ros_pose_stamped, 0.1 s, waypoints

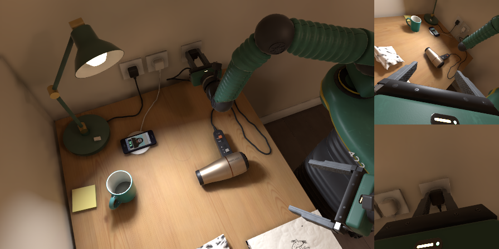R 413 -618 134, -4 -100 -8, -100 4 0, 35. L 410 15 280, 31 -67 -67, -79 -57 21, 110. Base. Camera 739 98 908, -20 -48 -86, -92 40 -1
right_pose: {position: {x: 0.4134, y: -0.6177, z: 0.1344}, orientation: {x: 0.509, y: -0.529, z: 0.472, w: 0.488}}
right_gripper: {position: 0.0348}
left_pose: {position: {x: 0.4096, y: 0.0146, z: 0.2796}, orientation: {x: 0.833, y: -0.378, z: 0.304, w: 0.264}}
left_gripper: {position: 0.1100}
base: {forward: 0.0000, left: 0.0000, turn_left: 0.000}

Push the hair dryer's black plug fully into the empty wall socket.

right_pose: {position: {x: 0.4138, y: -0.6167, z: 0.1348}, orientation: {x: 0.506, y: -0.527, z: 0.475, w: 0.491}}
right_gripper: {position: 0.0538}
left_pose: {position: {x: 0.4097, y: 0.0146, z: 0.2794}, orientation: {x: 0.833, y: -0.378, z: 0.305, w: 0.265}}
base: {forward: 0.0000, left: -0.0006, turn_left: 0.000}
